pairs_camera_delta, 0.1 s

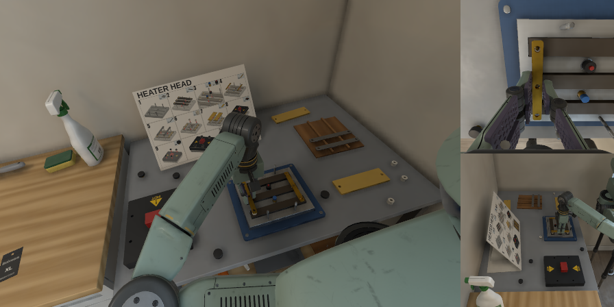R 55 121 661, 12 71 69, 96 -26 10, 13. Base. Camera 1459, -11 -71 -69

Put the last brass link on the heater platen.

position x=+1 y=+3 z=+3 grip=-5 | base forward=+0 left=+0 turn_left=+0.0
